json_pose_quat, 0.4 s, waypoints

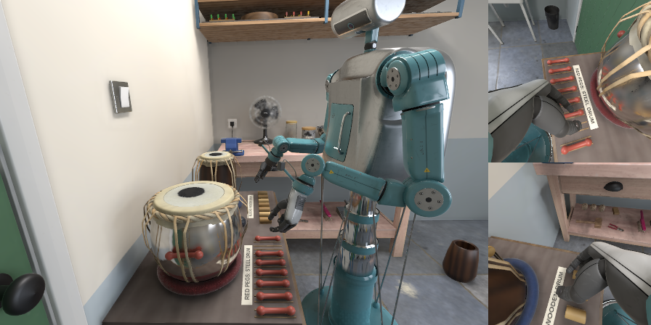R 403 -287 112, 61 35 -71, -12 -85 -52, 19, tips 15 23 124, 15 71 125, 7 43 74. L 375 187 137, 60 -44 -67, 7 -81 59, 11, tips 15 -29 124, 15 -65 125, 7 -44 74. Base. Camera 449 854 526, 1 -96 -27, -100 -1 -3
{"right": {"position": [0.403, -0.287, 0.112], "rotation": [0.235, -0.915, 0.143, -0.296], "gripper": 0.019, "thumb": [0.015, 0.023, 0.124], "index": [0.015, 0.071, 0.125], "middle": [0.007, 0.043, 0.074]}, "left": {"position": [0.375, 0.187, 0.137], "rotation": [0.284, 0.905, 0.127, 0.289], "gripper": 0.011, "thumb": [0.015, -0.029, 0.124], "index": [0.015, -0.065, 0.125], "middle": [0.007, -0.044, 0.074]}, "base": [0.000, 0.000, 0.000]}

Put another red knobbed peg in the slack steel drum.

{"right": {"position": [0.356, -0.305, 0.071], "rotation": [0.059, -0.983, 0.025, -0.174]}, "left": {"position": [0.361, 0.102, 0.069], "rotation": [0.125, 0.977, 0.010, 0.171], "thumb": [0.015, -0.028, 0.124], "index": [0.015, -0.066, 0.125]}}
